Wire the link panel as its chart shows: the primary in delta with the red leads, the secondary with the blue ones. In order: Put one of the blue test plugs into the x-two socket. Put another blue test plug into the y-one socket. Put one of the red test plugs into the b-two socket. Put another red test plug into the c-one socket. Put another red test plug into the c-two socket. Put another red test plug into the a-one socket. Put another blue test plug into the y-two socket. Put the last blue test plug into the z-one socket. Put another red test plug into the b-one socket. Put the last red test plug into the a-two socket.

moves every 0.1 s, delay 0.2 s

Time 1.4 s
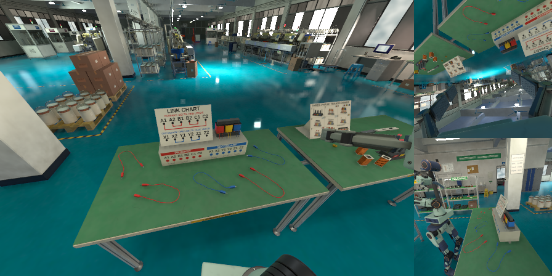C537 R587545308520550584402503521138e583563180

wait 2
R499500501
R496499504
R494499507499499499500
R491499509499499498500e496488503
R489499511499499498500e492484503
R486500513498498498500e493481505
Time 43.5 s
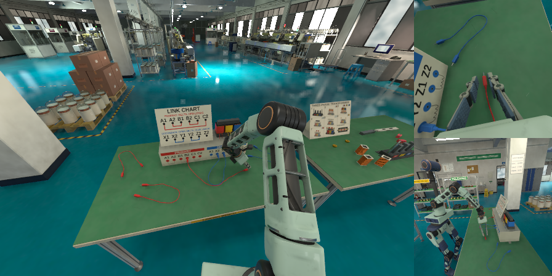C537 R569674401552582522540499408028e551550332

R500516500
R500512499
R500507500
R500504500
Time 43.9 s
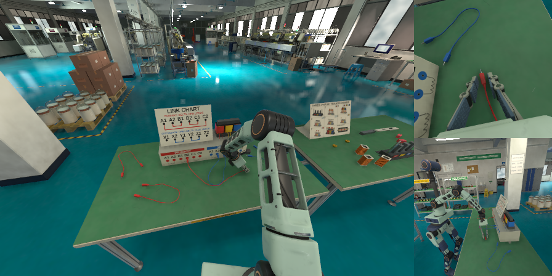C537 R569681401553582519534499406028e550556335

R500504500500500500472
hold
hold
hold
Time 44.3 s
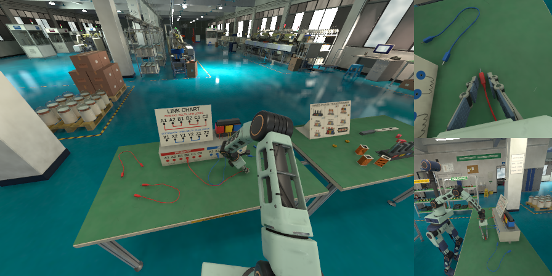C537 R569681402554582519535500406022e549556335

hold
hold
hold
hold
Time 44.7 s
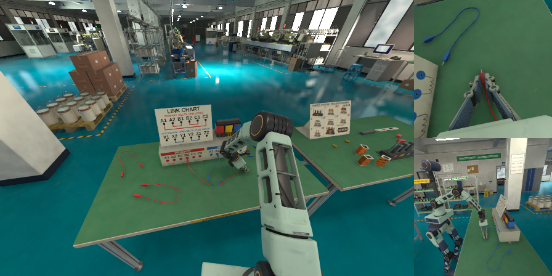C537 R569681402554582520535500406012e549557335

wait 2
R499502499
R499499499
R497494499
R494487500500498501500
R488481501500495500500
R480478500500492500500
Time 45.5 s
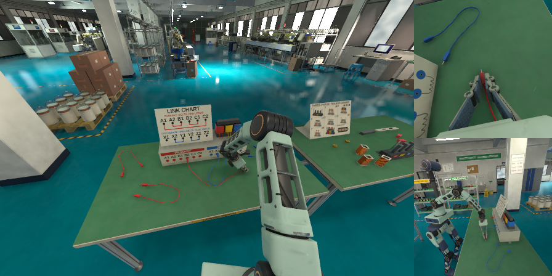C537 R568680401553582520535500406012e549554334

R468477500500486500500
R458477499500481500500
R450477499500476500500
R446479499500473500500
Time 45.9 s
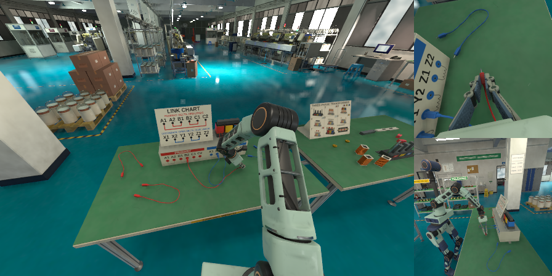C537 R557670402549582529550500414012e545544329

R445482499500473500500
R444486500499472500500
R443493500499472500500
R442500500500471501500
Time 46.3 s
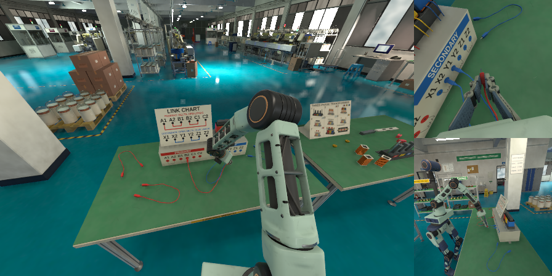C537 R533661401534582546580500440012e540536323

R442507501500471501500e494504503
R442512501500471501500e495510507
R446514503500472501500e494513509
R451514504500475501500e494514510
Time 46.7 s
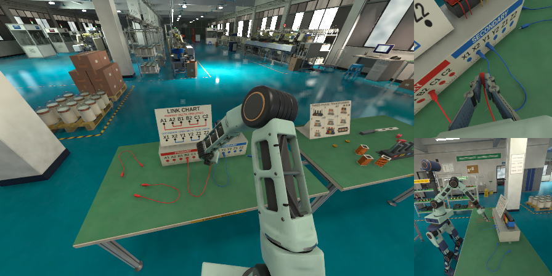C537 R507662402512583555598499480012e536537324

R461513507500481501500e494515511
R473511509500487500500e495514510
R485508510500492500500e497511508
R492506508e498508505
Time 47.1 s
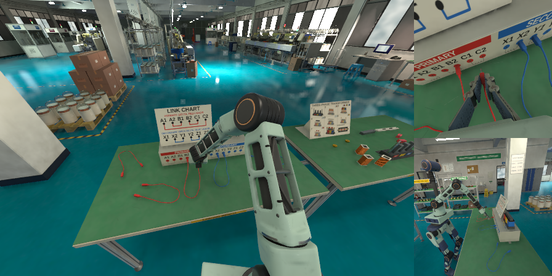C537 R488668404493583555599500514012e533543328

R497504506e499505503
Re500502501
hold
hold
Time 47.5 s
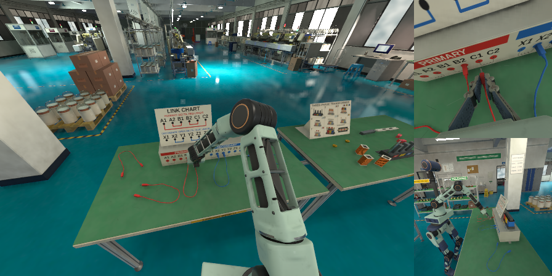C537 R485670407490583555598500518012e533546330

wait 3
R500500502
R499500504501499500500
R498500508
R498499511
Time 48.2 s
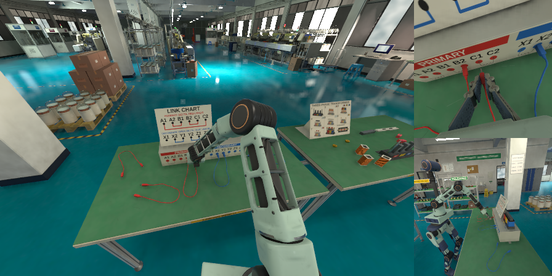C537 R485670408490583555598500518012e533546330

R498499510
R499500508
R499500508
R499500508
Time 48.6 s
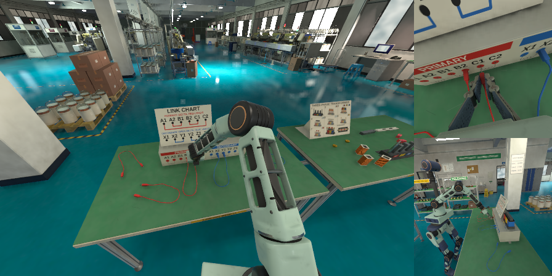C537 R484670412489582556598500519012e531547331

R498500509
R498500511
R498500513
R498500514
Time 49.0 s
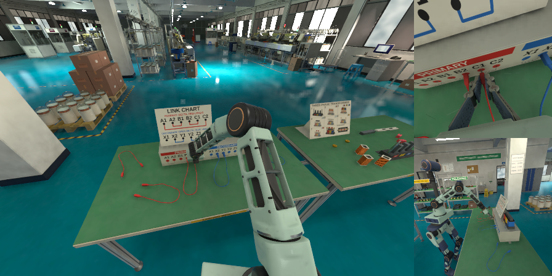C537 R483670415490583555598500519012e530549332

R498500513
R498500512
hold
hold
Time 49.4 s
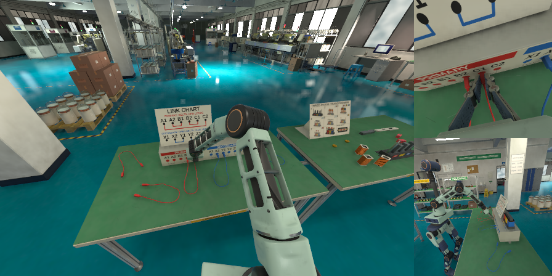C537 R483670417490583555598499519012e530550333

R498500511
R498500509
R499500506
R500500503
R500500501
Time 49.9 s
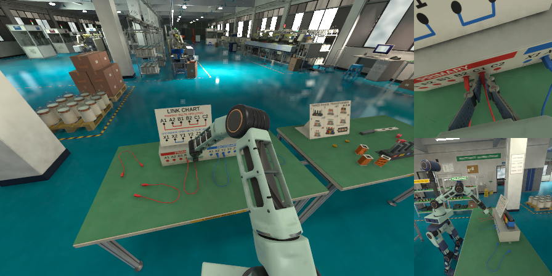C537 R483670417490583555598500519012e530550333

R500500500
hold
R500499500
hold
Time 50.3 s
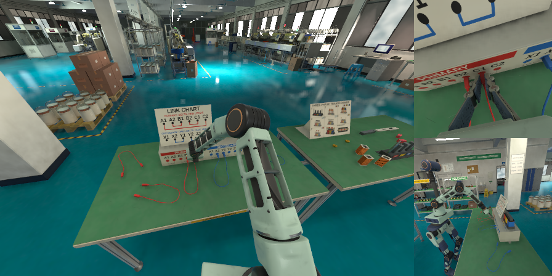C537 R483670416489582556598500519012e530549332

hold
hold
R500499499500500500516
hold
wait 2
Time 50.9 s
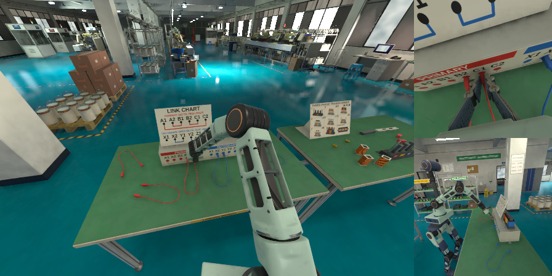C537 R483670416489582556598500519017e530549332

hold
R500501500e493498498
Re487496496
Re485495495
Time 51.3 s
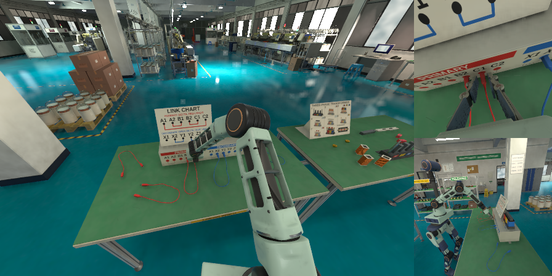C537 R483670416489582556598500519028e529549331

R501499499e489495495
R501498499e495496497
R501495496
R499492492500499500500
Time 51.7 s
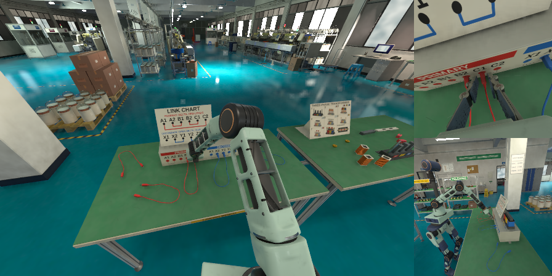C537 R483670416489582556598500519028e525547329

R494488486500496500500
R488485481500492500500
R476485476500485500500
R464487473500479500500
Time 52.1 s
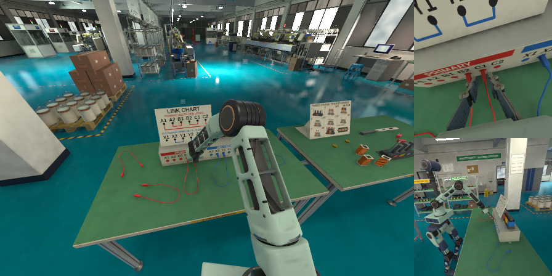C537 R482666411487582555597500523028e525541326

R456490472500475500500
R453493472500473501500e475491486
R451495473500472501500e465494484
R447499471500470500500e467501489
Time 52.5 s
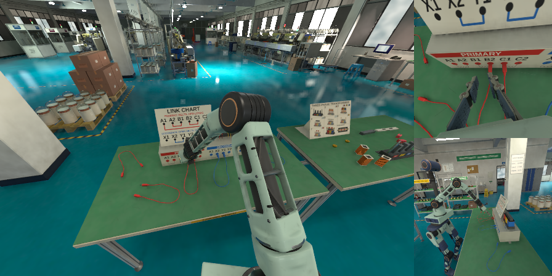C537 R465660400470582548584500554028e520536321

R445502471500469501500e474508496
R446509471500469501500e477515502
R445512471500470501500e477521506
R448513474500472501500e477525507
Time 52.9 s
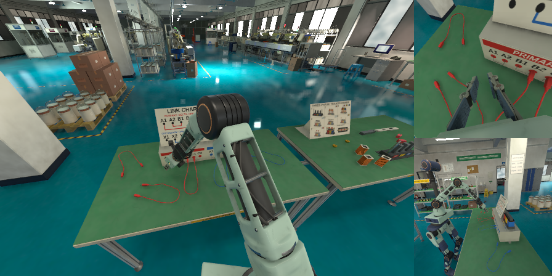C537 R442660387451582529552500586028e507539318

R453513476500474501500
R462511481501479501500
R473507487501486501500
R485504493500492501500
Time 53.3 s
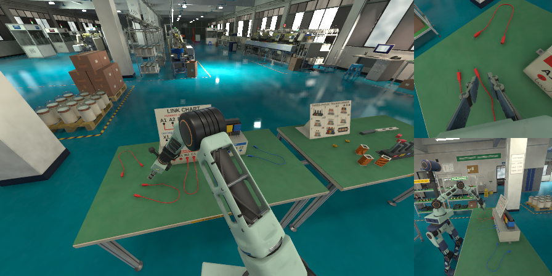C537 R420666376443582507513500599028e497550320

R494502497
R498500499500499500500
hold
hold
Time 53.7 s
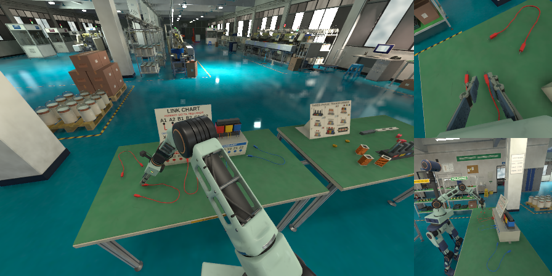C537 R414668373442581501502500600028e495553321

hold
R500502501
R499505501
R498512502500499500500
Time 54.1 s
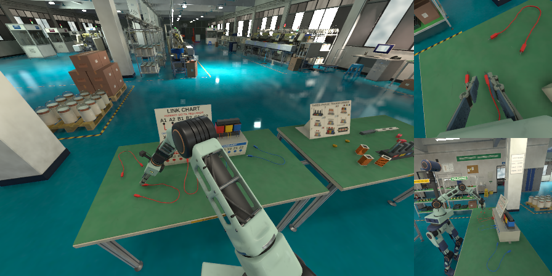C537 R414668374442581501502500600028e495553321

R497517503500498500500
R496519504
R497518503500499500500
R499516501
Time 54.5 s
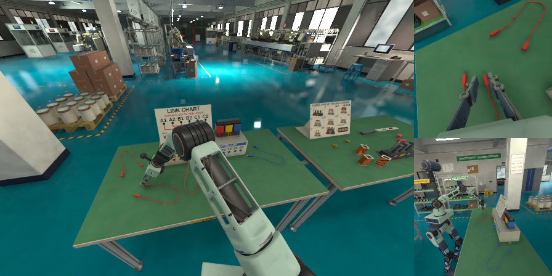C537 R413674375442581500500500600028e493559323

R499512501
R500511500
R500508500
R500506500
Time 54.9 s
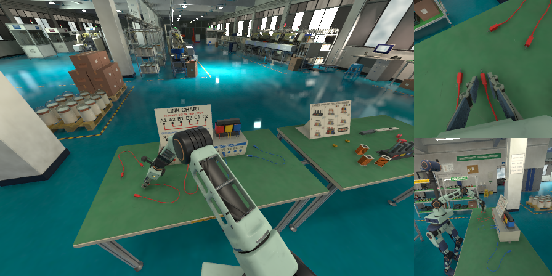C537 R412681375442581499499500600028e493564325

hold
R500505500
hold
R500505499499500500490
R500505499499500500490
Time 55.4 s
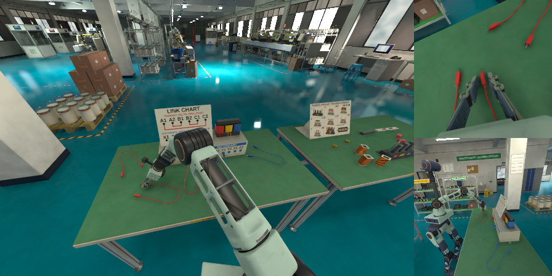C537 R412681376442581500499500600027e493565326

R500505499500500500490
R500504497499499499479
R500504497
R500504498499500500500
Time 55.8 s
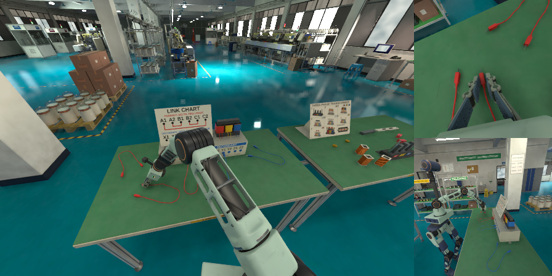C537 R412681376441581500499499600013e493565326

hold
hold
hold
hold
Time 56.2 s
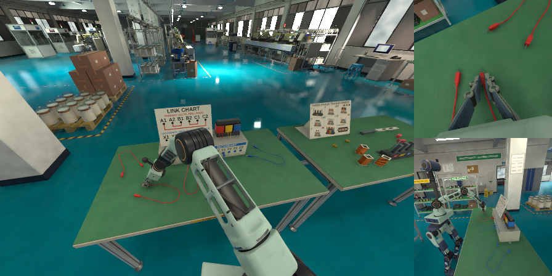C537 R412681376441581500499500600012e493565326

R500503498
R501500498
R503495499
R506488502500501499500
R513480505500505500500e505479494
R522476508500509500500e512471493
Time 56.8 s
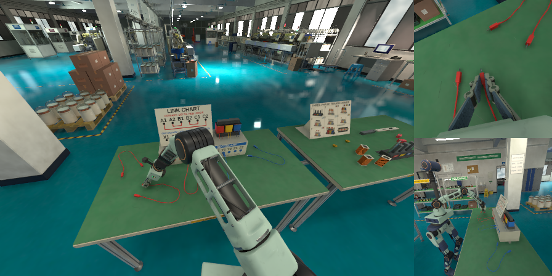C537 R413680375441581500499500600012e494562326

R534476512500514500500
R543476515499519500500
R551477517499523499500
R554479518500526499500
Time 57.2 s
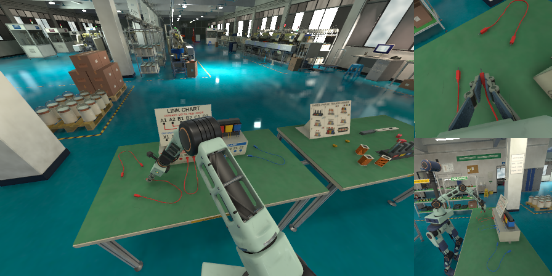C537 R425670380442581510517500599012e504548323

R556482519500527500500
R555486519499526500500e535480496
R543494515499520499500e534491502
R530500510500515499500e546505513
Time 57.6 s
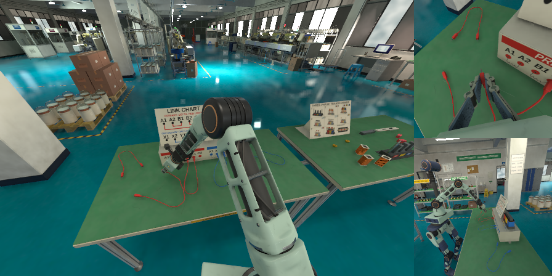C537 R449661387450581532554500584012e520536321

R524501509500512500500e550512516
R525501509500511500500e541511512
R530503512500514500500e532510508
R542507517500521501500
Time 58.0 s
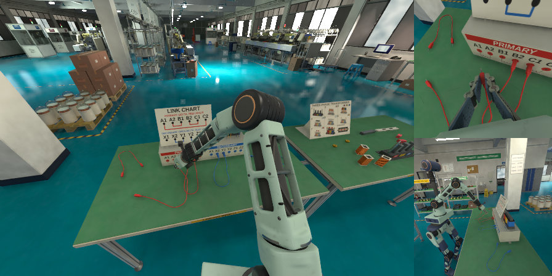C537 R463660392460581542572500570012e539539326

R553512521500526501500
R553514522500526500500
R545514522500523499500e513515507
R532513520500517499500
